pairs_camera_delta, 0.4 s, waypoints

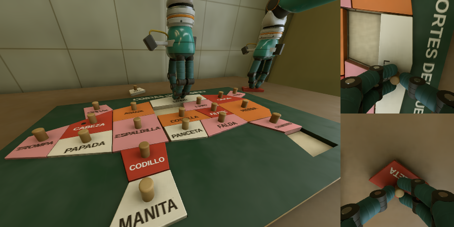R 332 -119 450, 0 88 47, 85 -25 47, 3, tips 0 -11 146, 12 8 148, -12 9 147. L 20 -59 319, -1 89 46, -39 -43 81, 2, tips 0 11 145, 12 -8 147, -12 -8 146. Base. Head 0 28. Camera 133, 0 -88 -47

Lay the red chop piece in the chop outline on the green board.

R: position x=+0 y=+1 z=+0 grip=-3 thumb thumb_x=+0 thumb_y=+4 thumb_z=-2 index index_x=+0 index_y=-5 index_z=-3 middle middle_x=+0 middle_y=-3 middle_z=-2 | L: position x=+0 y=+1 z=+1 grip=-2 thumb thumb_x=+0 thumb_y=-4 thumb_z=-1 index index_x=+0 index_y=+2 index_z=-1 middle middle_x=+0 middle_y=+4 middle_z=-1
